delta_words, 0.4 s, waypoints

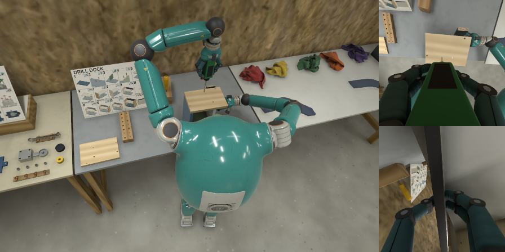R 200 1097 957, -97 -1 -24, 23 -30 -93, 9, tips 0 -14 145, 12 11 145, -12 12 145. L 135 759 855, -1 100 1, 96 0 28, 35, tips 0 26 144, 12 -26 146, -12 -25 146. Base. Camera 1235, 5 81 58, 100 -7 0

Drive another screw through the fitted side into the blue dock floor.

R left 1 down 2 tipaway 0 close 9t500539471i500465479m500470482 L left 155 down 13 away 3 tipnear 1 close 15t500457475i500535484m500535484 B500500500
